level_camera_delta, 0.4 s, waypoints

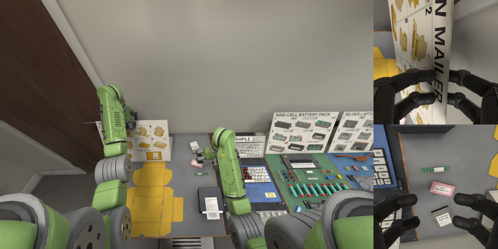R 113 656 312, -14 98 10, -99 -14 -2, 48, tips 18 -32 131, 18 32 130, -18 32 130, -18 -32 130. L -320 558 489, 0 98 20, 0 -20 98, 4, tips 18 13 130, 18 -7 128, -18 -7 128, -18 12 131. Base. Camera 810, 0 75 66, 100 0 0

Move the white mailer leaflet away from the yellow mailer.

R500500499t500500500i500500500m500500500r500500500 L500513531502500500496t500495497i500502500m500505498r500489493 B500500500
